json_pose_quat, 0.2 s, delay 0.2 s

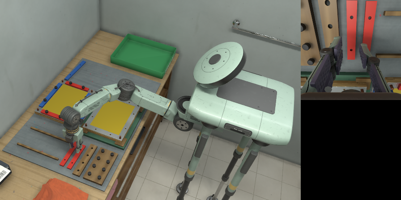R 701 356 108, -1 -1 -100, 100 0 -1, 31. Base. Camera 139 1130 1457, 18 -67 -72, -93 -35 10
{"arm": {"position": [0.701, 0.356, 0.108], "rotation": [0.001, -0.706, -0.709, 0.005], "gripper": 0.031}, "base": [0.000, 0.000, 0.000]}

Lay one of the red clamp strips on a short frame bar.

{"arm": {"position": [0.702, 0.356, 0.093], "rotation": [0.000, -0.706, -0.709, -0.001]}}
